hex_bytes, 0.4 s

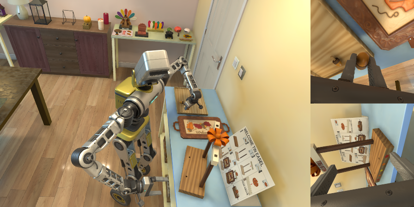R 145 1074 544, 95 23 18, -21 97 -16, 110. L 381 1131 1267, -11 94 33, -80 12 -59, 24. Base. Camera 1233, 6 66 75, 100 -10 0

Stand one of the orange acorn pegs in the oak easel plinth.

800800800800800800000B25A1F548905AD69AEFFF800800800
